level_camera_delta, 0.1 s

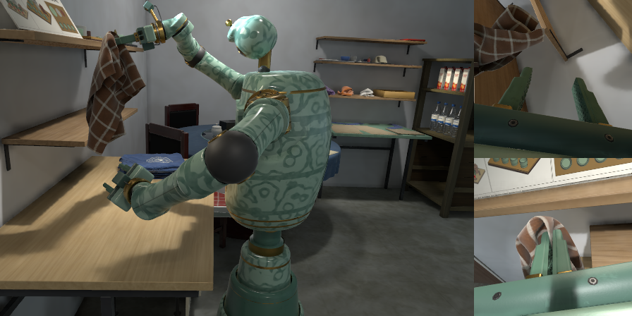R -383 -38 1180, -92 27 -28, -29 0 96, 2. L -313 319 929, -65 1 76, -53 72 -45, 55. Base. Camera 1397, 1 26 97, 100 -5 0

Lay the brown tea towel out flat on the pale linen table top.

R500500500500500500498 L506506510493498516497
